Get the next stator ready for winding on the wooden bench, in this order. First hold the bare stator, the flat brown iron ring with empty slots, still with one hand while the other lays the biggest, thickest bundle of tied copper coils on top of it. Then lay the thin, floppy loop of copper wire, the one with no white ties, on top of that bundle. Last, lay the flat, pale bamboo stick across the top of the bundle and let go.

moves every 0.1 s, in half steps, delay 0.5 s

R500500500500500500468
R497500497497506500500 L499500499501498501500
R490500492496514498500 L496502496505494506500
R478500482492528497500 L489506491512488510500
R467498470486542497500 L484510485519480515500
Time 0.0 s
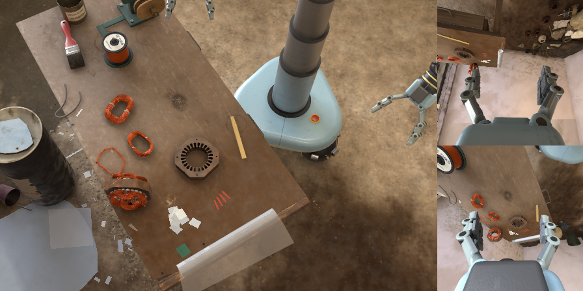C564 R476774489489596475599511500104e442696568 L613779400450575457565500424104e667752498

R459500461483554496500 L480512481523476519500
R455498460479560495500 L477512481526472522500
R457500461479562492500 L474512480527472524500
R458500463479562492500 L471510480530472524500
R459502464478564490500 L471510480530472524500
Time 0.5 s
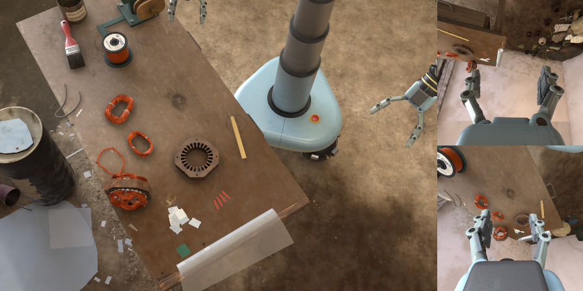C564 R472774486486595472598509481072e442697568 L611780398448575459571510430104e665752496

R461500466478564490500 L470508482530472524500
R465500467476562489500 L468508483530474521500
R468502467478562488500 L464506484532474523500
R469504469477562486500 L461506484532474523500
R473504470475562485500 L460504485532476523500
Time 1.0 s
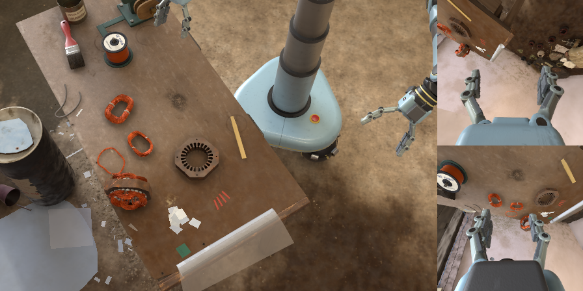C564 R461774476476591466575495433072e450712570 L604783393442574464580540455104e657753489

R476504471475560485500 L460504485533476521500
R480504469477560483500 L458500487534476520500
R484506468478560482500 L457500488534478520500
R487506468477560481500 L454498491534478520500
R490508468477560481500 L452498492534478520500
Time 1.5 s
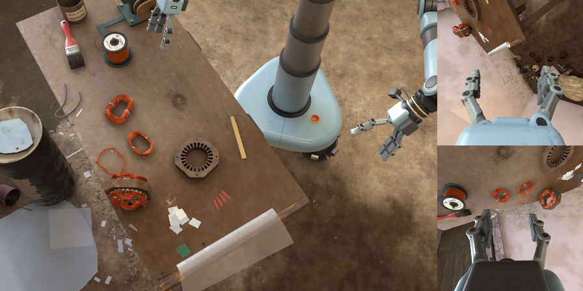C564 R453775468467587464528473408072e458726567 L595785389436571470576564487104e649753483

R494508470477560481500 L449494492536478519500
R499508466477560481500 L449494492537480517500
R503508465477558478500 L448492493537480517500
R509508462477558478500 L448492496537482517500
R513508461478558476500 L445490499537482517500
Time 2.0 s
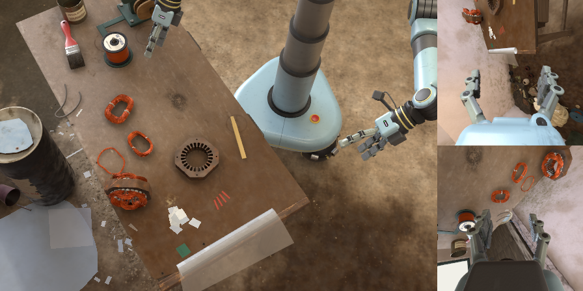C564 R449777460462586466474454415072e467738559 L583785386429566478562575523104e641751476

R517506460478560476500 L445486499539482516500
R523506457478560476500 L443486500542484516500
R529504455478558476500 L442484502542484516500
R535502452480558475500 L440482503542486513500
R538500449480558472500 L440480506542486510500
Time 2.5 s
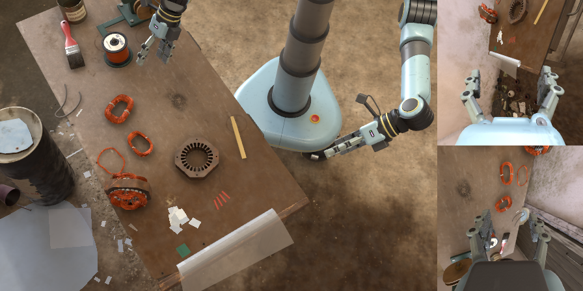C564 R450780451461587469429450451072e478747546 L570784385422561486545570556104e633747470

R544498447480558472500 L439478507542488510500
R551494446483558472500 L439478510543488512500
R559490443483560472500 L439474513545488511500
R564486439483558472500 L440474514543490509500
R567482439486556472500 L441474516542490508500
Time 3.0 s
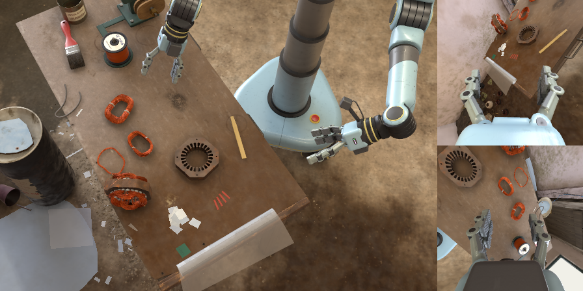C564 R458781440465589472407464503072e491753530 L555780385416554497528548583104e624742464

R562480446488550475500 L448476515537492505500
R553482457491540481500 L458480514530494503500
R534488475494524487500 L474486507518498502500
R515494489496510496500 L488494505
R503500500499502499500
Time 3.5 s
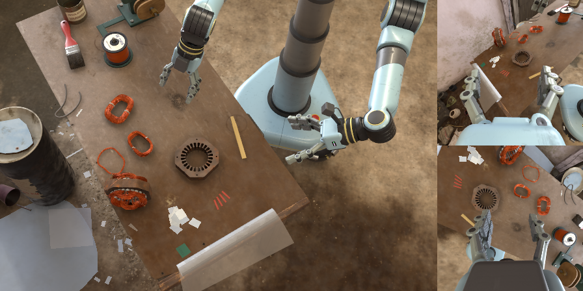C564 R472779425473593475416490553072e505752512 L539774389412547507516515598104e615736459

L501500501500500500500
hold
hold
R500506500e500506500 L501506501e500508503
R500516500e500516500 L501516501e500520503
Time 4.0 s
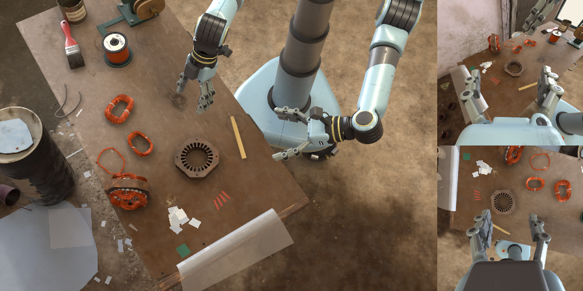C564 R480776419476594475427500569072e511750505 L533771390411544512513500599104e612733457

R500528500e500530500 L501530501e500532503
R500538500e500540500 L500538500e500542500
R500548500e500546500 L500548500e500546500
R499556501e501550504 L500556500e500546497
R500556503e501548504 L500556500e499546499
R501550501e501548501 L500550500e500548500
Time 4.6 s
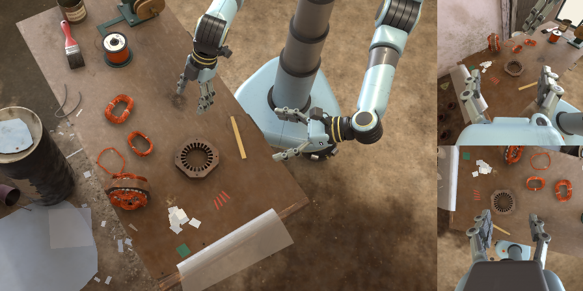C564 R480779419477594475427500569072e510753505 L534773391411544512513500599104e612736457

R500544500e500546500 L500544500e500550503
R500544500e499546499 L500544503e500550503
R500542500e499546499 L500542503e500550503
R501542501e500546500 L499544501e499548501
R501544501e500546500 L500546500e500548500
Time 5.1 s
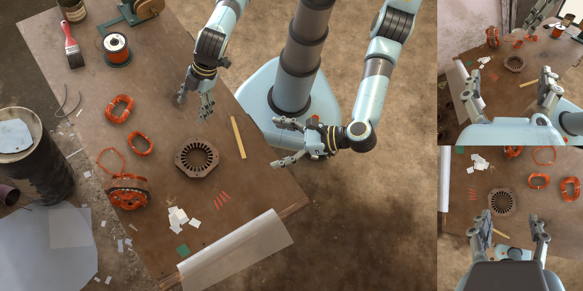C564 R480792419477594475427500569072e511765505 L533786390411544512513500599104e612748456

R501544501e500546500 L500544500e500548500
R500544500e499546499 L500542500e501550501
R500542500e499546499 L500542500e499550501
R499544501e499546499 L501544501e500550503
R499542501e499546499 L501542501e500550503
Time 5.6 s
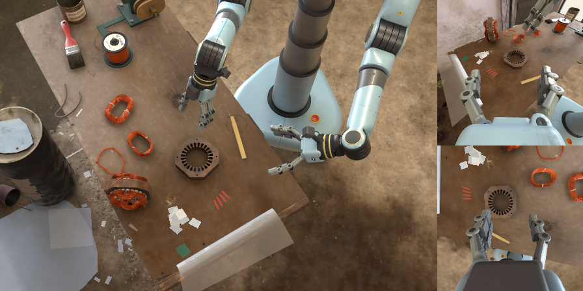C564 R480803419477594475427500569072e511777505 L533798391411544512513500599104e612760457

R500542500e499546499 L501542501e499550501
R501544501e501546499 L500544500e500550500
R501544501e501546499 L500544500e499550501
R500542500e500546497 L500542500e499550501
R500536500e499546496 L499536501e499552501
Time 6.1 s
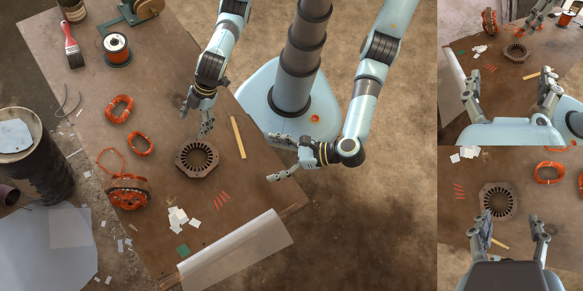C564 R480814419477594475427500569072e510789505 L533809391411544512513500599104e612773457

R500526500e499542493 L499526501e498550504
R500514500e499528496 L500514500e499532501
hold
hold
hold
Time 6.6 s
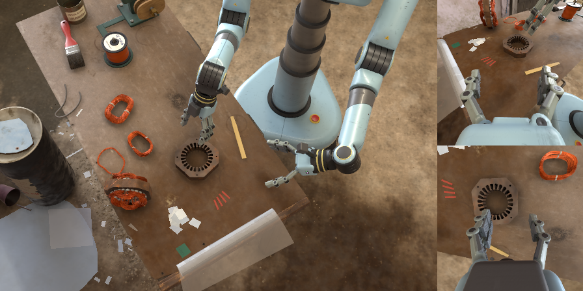C564 R480825419477594475427500569072e510800505 L533820390411544512513500599104e612785457

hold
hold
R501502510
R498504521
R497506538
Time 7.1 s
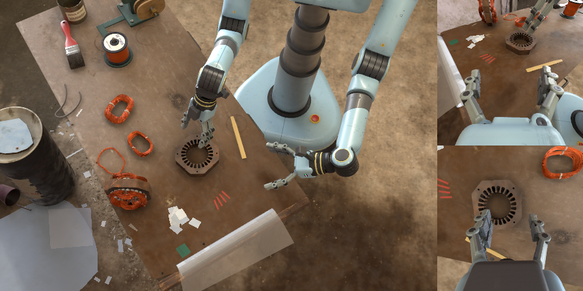C564 R480828419476594475427500569072e510804504 L533823390411544512513500599104e612789458

R496506552500498500500
R497508562
R496508564500498500500
R496508552500498500500
R498508540
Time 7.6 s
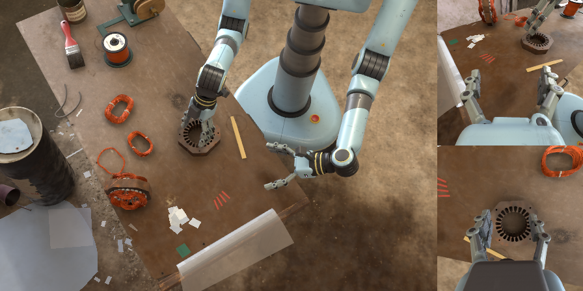C564 R480828421477594475427500569072e509805508 L533823390411544512513500599104e612789458

R499504523
hold
hold
hold
R499506499
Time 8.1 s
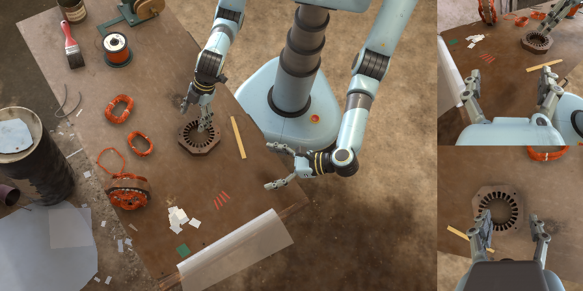C564 R479830435477594474426500567072e506808522 L533823390411544512513500599104e612789458

R494514500
R489526499
R486534499500498500500
R487538498
R487538495
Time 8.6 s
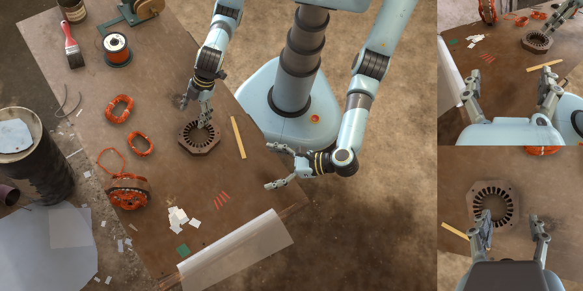C564 R479831437477594474426500567072e506808523 L533823390411544512513500599104e612789458

R490534492
R492530491
R495524494
R496518496
hold
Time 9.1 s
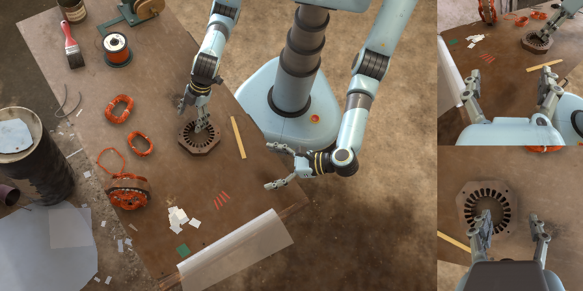C564 R475839436477594475426500567072e503808525 L533823390411544512513500599104e612789458

R497510500
hold
hold
R496502501
R496496501503502503460
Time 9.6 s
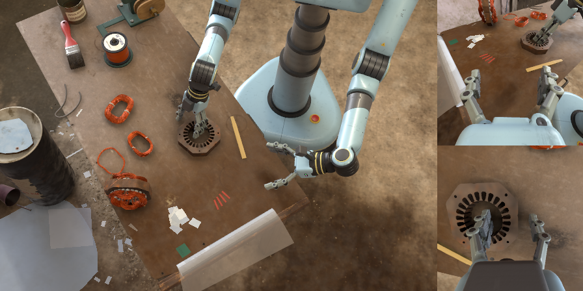C564 R475844435478594474425501566072e503808525 L534823391411544512513500599104e612789458

R496494501503502503460
R499496501500500503460
R499500501500500503460
R497502503501500501460
R497502506501500501490
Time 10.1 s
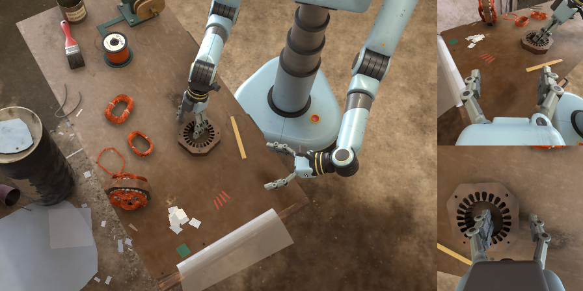C564 R474844435478594474425501567069e503808525 L534823390411544512513500599104e612789458

R500502503500498500490
R503502494500494500490
R509502483500490500490
R519500461500480500500
R528500439499472499500
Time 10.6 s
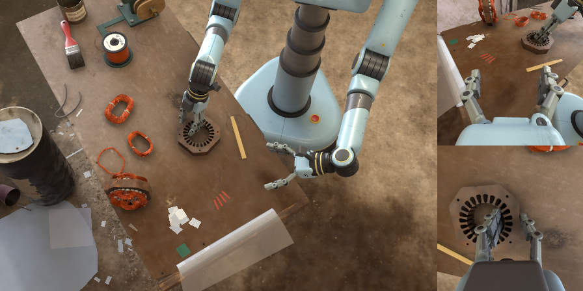C564 R474843434477594474426500567037e503808524 L534823390411544512513500599104e612789458

R537498422496468498500
R541498417494466497500
R542498418494466497500
R541496417494466497500
R539496421493468498500 L497500500
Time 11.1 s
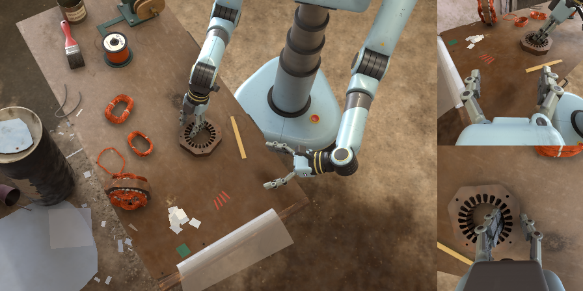C564 R476843429479594474418498557037e505807519 L533823391411544512513500599104e612789458

R537496425493470498500
R533496438494476497500
R528496450494482497500
R518496470494490497500
R512496484494496497531
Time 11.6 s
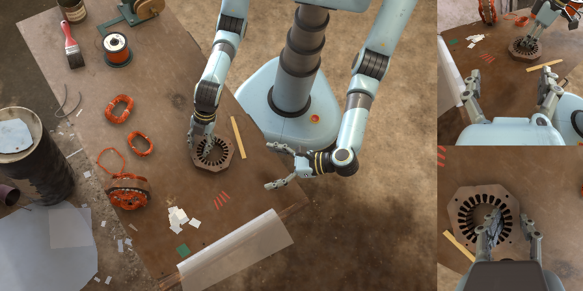C564 R485843411489595469405498530036e510803504 L533823390411544512513500599104e612789458

hold
hold
L501498501
hold
hold
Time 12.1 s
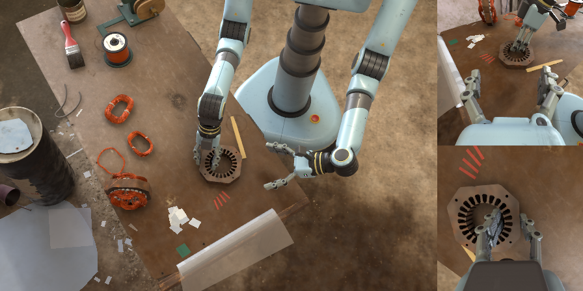C564 R490843401494594467401499516041e511800496 L533823390411544512513500599104e612789458

L500500500
hold
hold
hold
R501490504
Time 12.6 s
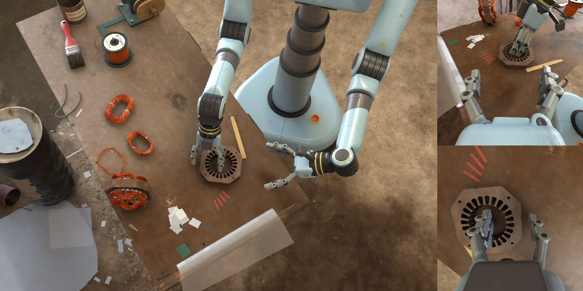C564 R491843401495594466401500517070e511800497 L533823390411544512513500599104e612789458

R501480507
R501466516
R496456522
R481454533501502501500
R461460543501506501534
R439472555503508503500 L497502503
R421480564501510504500 L496504504
